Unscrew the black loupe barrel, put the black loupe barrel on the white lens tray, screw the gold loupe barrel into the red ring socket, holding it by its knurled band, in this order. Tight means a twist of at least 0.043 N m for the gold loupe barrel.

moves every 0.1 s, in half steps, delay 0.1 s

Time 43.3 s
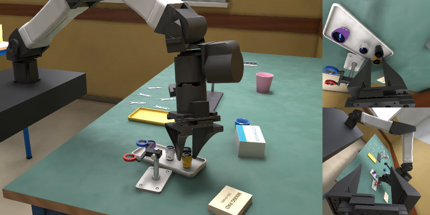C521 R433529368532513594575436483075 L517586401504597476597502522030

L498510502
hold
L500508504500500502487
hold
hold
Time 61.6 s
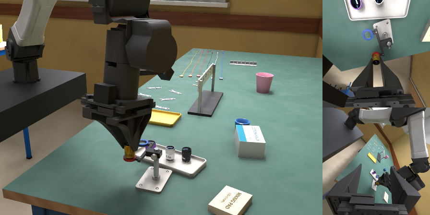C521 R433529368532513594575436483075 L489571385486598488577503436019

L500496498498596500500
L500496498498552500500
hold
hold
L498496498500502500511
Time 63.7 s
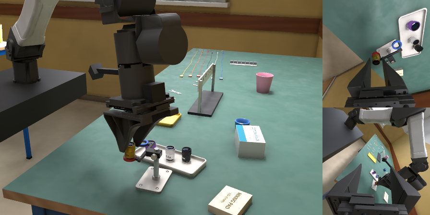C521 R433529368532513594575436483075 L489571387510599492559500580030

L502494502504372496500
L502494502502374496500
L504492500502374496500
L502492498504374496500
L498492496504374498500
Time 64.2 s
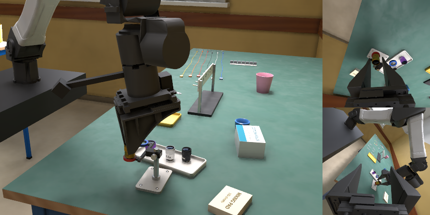C521 R433529368532513594575436483075 L489571387512599510456496590030

L498496496502384498500
L500498498502424498500
L500498500502466500500
hold
hold
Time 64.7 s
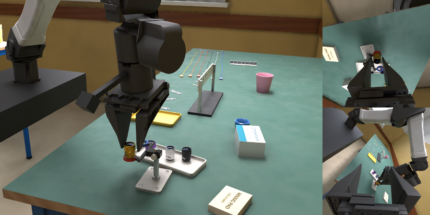C521 R433529368532513594575436483075 L489571386504598517410496544030

L496504498
L494506500502502502500
L492510502
L492510502502502502500
L494510502502502502500
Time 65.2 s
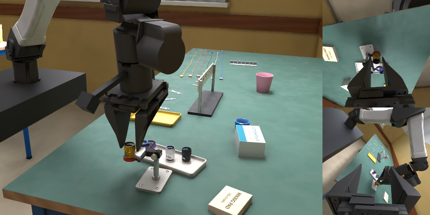C521 R433529368532513594575436483075 L488571386504598517410495544030

hold
hold
hold
L498504498500500502486
hold
hold
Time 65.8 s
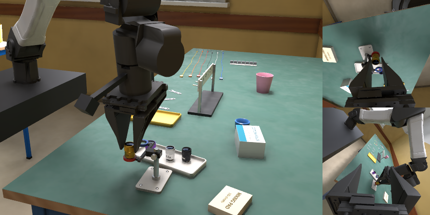C521 R433529368532513594575436483075 L488572386503598518410494544019

L496502498502502500500
L500504500500528500496
L506504500496574500500
L504506498494610502500
L500506496494628504500
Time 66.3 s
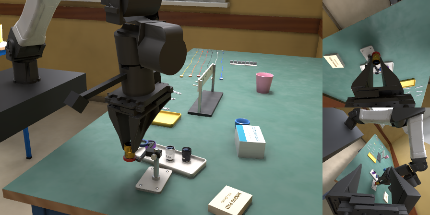C521 R433529368532513594575436483075 L489572386509599513436496576019

L498506494494630502500
L500506498496628502500
L500508498496628502500
L500508498496630504500
L500508498496628504500
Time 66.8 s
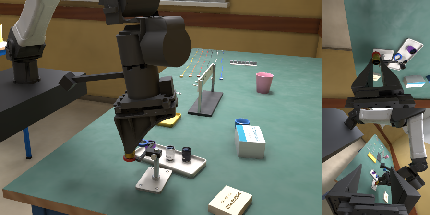C521 R433529368532513594575436483075 L489572386512599495540500592019

L500510498496626502500
L498508500496626502500
L496508502498628504500
L496506502498628504500
L496504500496628504500
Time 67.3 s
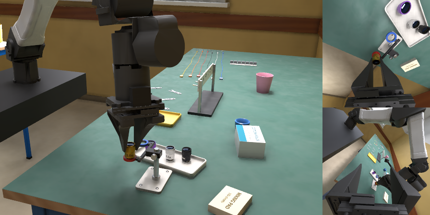C521 R433529368532513594575436483075 L489572385500599484598503518019

L496502500496628502500
L496502500496626502500
L498502500496626502500
L500504502498622502500
L500504502498596500500
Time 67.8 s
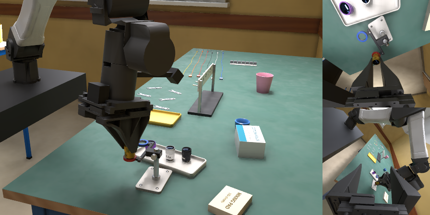C521 R433529368532513594575436483075 L489572385483598490562503421019

L500502498498552500500
L500504498
hold
hold
L500504500502502500511
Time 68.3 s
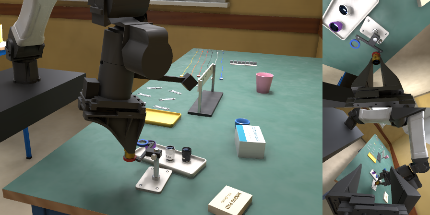C521 R433529368532513594575436483075 L489572385480598495533502406019

hold
hold
hold
L502502500502474498500
L502502498502428498500
L504502500504390498500
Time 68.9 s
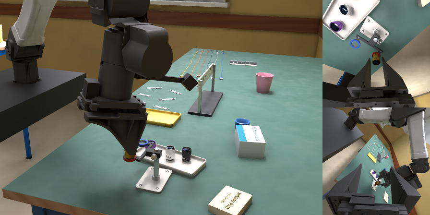C521 R433529368532513594575436483075 L489572385480598495538502407030

L506502506504374498500
L504502506504372496500
L504504504504374496500
L504500504504374498500
L504498502504372498500
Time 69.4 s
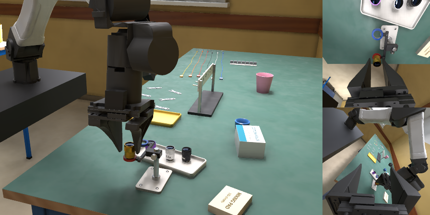C521 R433529368532513594575436483075 L490573386496599485600503495030

L504498504506370496500
L500500502506374496500
L498500502506374496500
L498500502506372496500
L500498502506374496500
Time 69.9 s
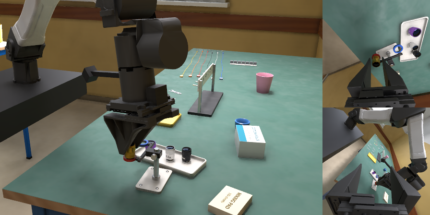C521 R433529368532513594575436483075 L489572387511599495550499587030

L500496502506372496500
L502494500504370496500
L502496498504372496500
L502496496504372496500
L498498494506376496500
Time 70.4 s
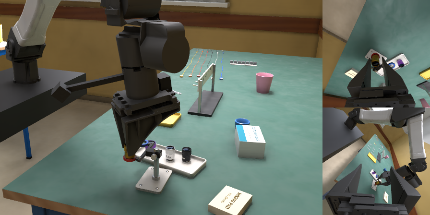C521 R433529368532513594575436483075 L489572387510599510456495590030

L498500496504402498500
L500500500502446498500
L500502500
hold
hold
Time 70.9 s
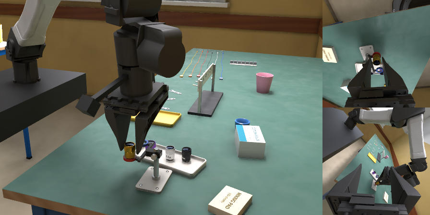C521 R433529368532513594575436483075 L489572386503598517410495544030

L496500500502500502497
hold
hold
L498502500500500500497
hold
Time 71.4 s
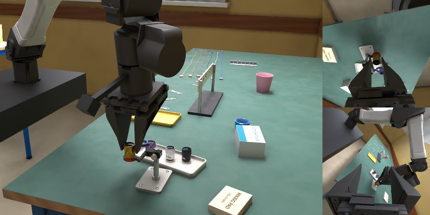C521 R433529368532513594575436483075 L489572386503598518410495544024

L496502500500500502497
hold
L496500498500500500497
hold
hold
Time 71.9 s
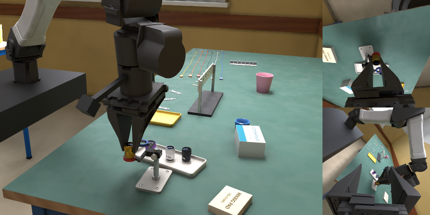C521 R433529368532513594575436483075 L488572386503598518410495544019

L500500502498526500500
L506496502496574500500
L502496500494612500500
L500494496494628500500
L498496494494628500500
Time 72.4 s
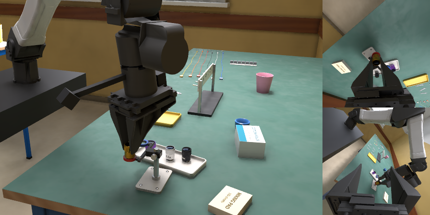C521 R433529368532513594575436483075 L489572386511599510454497589019

L502498498496628500500
L502500498496628502500
L500500498496630502500
L500502498496628502500
L502502498496630502500
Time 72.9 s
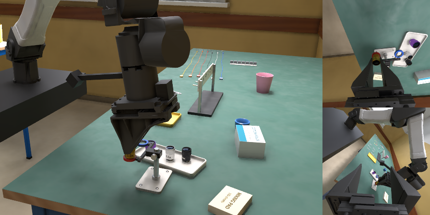C521 R433529368532513594575436483075 L489572385511599492558500581019

L500502498496628502500
L498500500496628502500
L496500500496626504500
L496498500496628502500
L498496500496628502500
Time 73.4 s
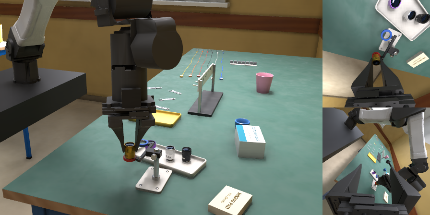C521 R433529368532513594575436483075 L489572385495599484599503485019

L498496498496626502500
L498494498496624502500
L500494500496624500500
L502496500496598500500
L500496498498554500500
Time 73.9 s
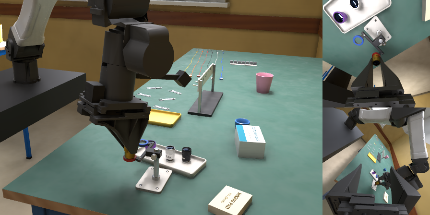C521 R433529368532513594575436483075 L489572385481598494541502409020

hold
hold
L502496498498502500525
hold
hold
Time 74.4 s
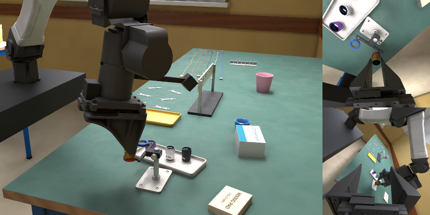C521 R433529368532513594575436483075 L489572385480598495534502406035

hold
L502494500
L502476502498500498500
L502460500496500496500
L498454498496498492500
L494458500496496488500
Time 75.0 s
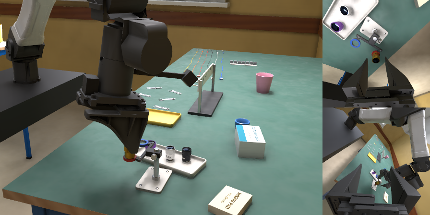C521 R433529368532513594575436483075 L489568385482598494533500406045

L492456508494494484500
L490454512490492480500
L486450518486488474500
L480450526482486470500
L474454534480484470500
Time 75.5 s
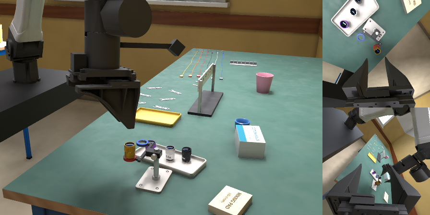C521 R433529368532513594575436483075 L487558388499599485539487409045

L470460540480484472500
L472468538482484476500
L474474534484486480500
L480482526488490484500
L486488520492494490500
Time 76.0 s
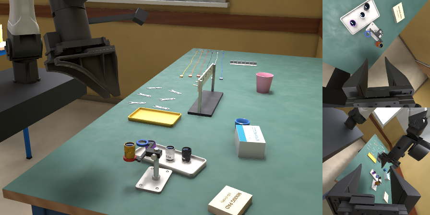C521 R433529368532513594575436483075 L481550395520594472545466417045

hold
hold
L500496502498500498500
hold
hold
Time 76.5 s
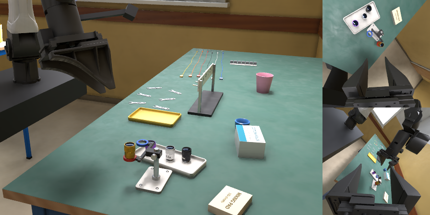C521 R433529368532513594575436483075 L479549398525592470545461420045

hold
hold
hold
hold
hold
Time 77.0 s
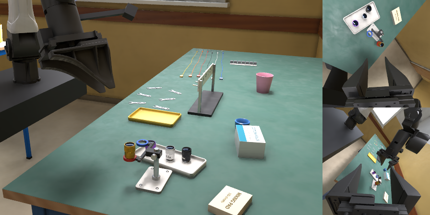C521 R433529368532513594575436483075 L479549398525592469545461420045

hold
hold
hold
hold
hold
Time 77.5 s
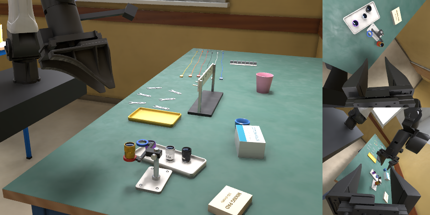C521 R433529368532513594575436483075 L479549398525592469545461420045

done
